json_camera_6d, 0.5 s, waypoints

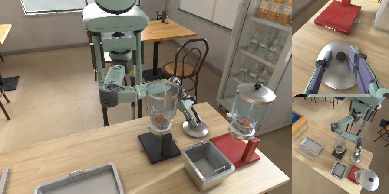R 277 136 1109, 52 86 -2, -70 41 -59, 42. Camera 1554, 1 -82 -57
{"arm": {"position": [0.277, 0.136, 1.109], "rotation": [0.495, -0.320, -0.808, -0.698, 0.407, -0.589], "gripper": 0.042}}

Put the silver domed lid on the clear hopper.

{"arm": {"position": [0.277, 0.136, 1.109], "rotation": [0.495, -0.319, -0.808, -0.698, 0.408, -0.588], "gripper": 0.001}}
